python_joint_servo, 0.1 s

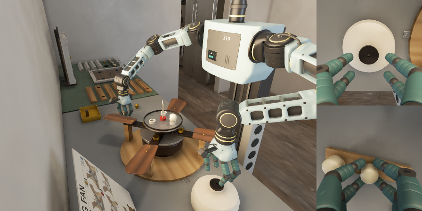R joints 61 60 -93 81 -101 60 -79, 461 -375 21, 0 0 -100, 25 -97 0, 11, tips 19 -13 131, 19 14 131, -19 14 131, -19 -14 131. L joints 66 82 -91 124 -108 71 -46, 352 321 126, 0 0 -100, -1 -100 0, 54, tips 19 35 131, 19 -35 131, -19 -35 131, -19 35 131. Torso joints 802. Base. Camera 744 684 631, -38 -80 -46, -90 43 -1
right.servo_j([1.064, 1.046, -1.626, 1.418, -1.769, 1.045, -1.385])
right.gripper.move(0.011)
right.move_thumb(0.019, -0.013, 0.131)
right.move_index(0.019, 0.014, 0.131)
right.move_middle(-0.019, 0.014, 0.131)
right.move_ring(-0.019, -0.014, 0.131)
left.servo_j([1.156, 1.438, -1.597, 2.173, -1.877, 1.246, -0.798])
left.gripper.move(0.054)
left.move_thumb(0.019, 0.035, 0.131)
left.move_index(0.019, -0.035, 0.131)
left.move_middle(-0.019, -0.035, 0.131)
left.move_ring(-0.019, 0.035, 0.131)
torso.move(0.802)
base.move(0.000, 0.000, 0.000)

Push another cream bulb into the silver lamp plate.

right.gripper.move(0.002)
right.move_thumb(0.019, -0.008, 0.131)
right.move_index(0.019, 0.009, 0.131)
right.move_middle(-0.019, 0.009, 0.131)
right.move_ring(-0.019, -0.009, 0.131)
left.move_ring(-0.019, 0.035, 0.130)
